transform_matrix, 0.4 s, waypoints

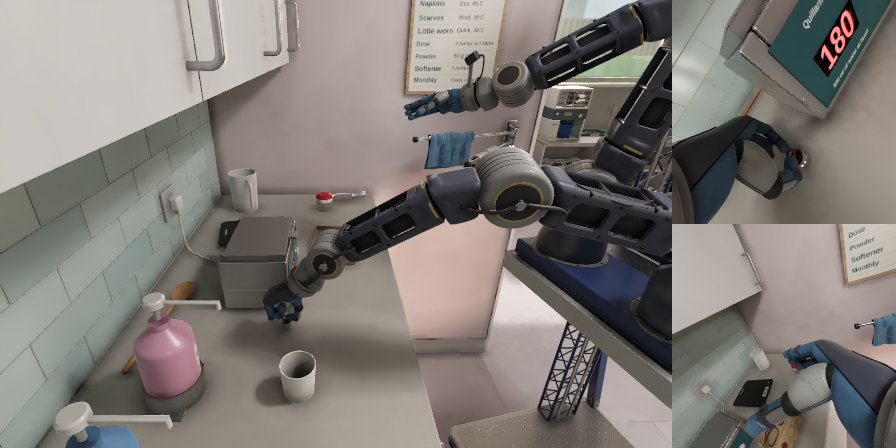R 525 -363 415, 93 -10 -36, -14 -99 -8, 81, tips 13 -10 103, 18 89 104, 3 90 105, -11 90 102. L 885 -144 24, 0 0 -100, -90 44 0, 3, tips 15 -27 90, 16 -49 92, 5 -38 54, -8 -36 48. Camera 912 492 562, -20 -88 -44, -98 22 0
right matrix: 0.345 -0.143 0.928 0.525 -0.129 -0.986 -0.104 -0.363 0.930 -0.084 -0.359 0.415; gripper: 0.081; thumb: 0.013 -0.010 0.103; index: 0.018 0.089 0.104; middle: 0.003 0.090 0.105; ring: -0.011 0.090 0.102
left matrix: -0.440 -0.898 0.003 0.885 -0.898 0.440 -0.002 -0.144 0.000 -0.003 -1.000 0.024; gripper: 0.003; thumb: 0.015 -0.027 0.090; index: 0.016 -0.049 0.092; middle: 0.005 -0.038 0.054; ring: -0.008 -0.036 0.048

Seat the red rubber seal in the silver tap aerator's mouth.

right matrix: 0.344 -0.143 0.928 0.525 -0.129 -0.986 -0.104 -0.363 0.930 -0.084 -0.358 0.415
left matrix: -0.440 -0.898 0.028 0.883 -0.898 0.440 0.007 -0.145 -0.019 -0.022 -1.000 0.021; gripper: 0.000; thumb: 0.015 -0.031 0.089; index: 0.016 -0.044 0.090; middle: 0.005 -0.037 0.054; ring: -0.008 -0.035 0.049
